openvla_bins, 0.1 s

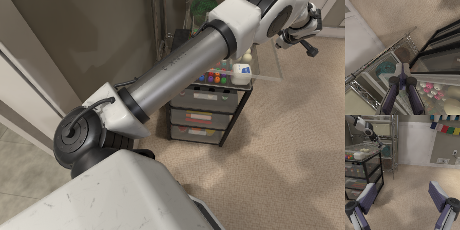R 648 231 315, 1 -79 61, 100 -4 -8, 96. L 437 -289 742, 21 -11 97, -68 70 22, 0. Camera 1107, 0 -55 -83

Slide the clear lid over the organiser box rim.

128 128 128 128 128 128 255 119 127 129 128 128 128 0
